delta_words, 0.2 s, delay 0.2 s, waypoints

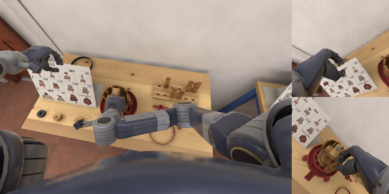R -144 581 203, 0 99 11, -6 -11 99, 5, tips 15 37 124, 23 56 126, 7 57 125, -10 43 55, -22 42 51. L -376 436 348, 2 98 17, -12 17 -98, 17, tips 15 -31 124, 23 -62 126, 7 -63 125, -10 -40 66, -21 -40 59. Base. Head -5 65. Camera 844, 0 91 42, 100 0 0

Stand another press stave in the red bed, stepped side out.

R left 23 down 25 away 6 ccw 1 close 5t502519492i499490496m499490496r500500500l501499500 L right 0 tipaway 0 open 1t500500500i500500500m500500500r500500500l500500500 B500500500
